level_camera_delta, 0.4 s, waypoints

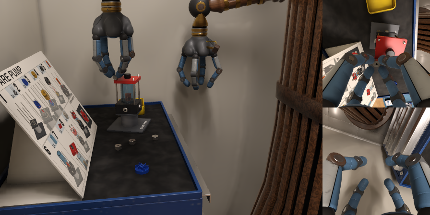R 141 279 1163, 0 100 0, -94 0 33, 66, tips 0 -43 179, 42 0 179, 0 42 179, -42 0 179. L -149 187 955, 0 100 0, 76 1 65, 20, tips 0 20 179, 20 1 178, 0 -20 178, -20 1 179. Base. Camera 382, -1 31 95, 100 2 0

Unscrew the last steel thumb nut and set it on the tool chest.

R500500500500501501501i501500501m500501501r499500501 L501498500500600499507t500503500i505500500m500496500r496500500 B500499500
